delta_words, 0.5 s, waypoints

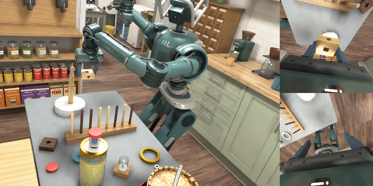R -46 307 1247, -1 100 0, -29 0 96, 110. L -175 437 962, -10 97 22, -90 0 -43, 59. Base. Camera 1518, 7 46 89, 99 -16 0

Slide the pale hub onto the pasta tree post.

R right 0 tipaway 0 L left 110 up 38 away 123 tipaway 1 cw 4 close 10 B500500500
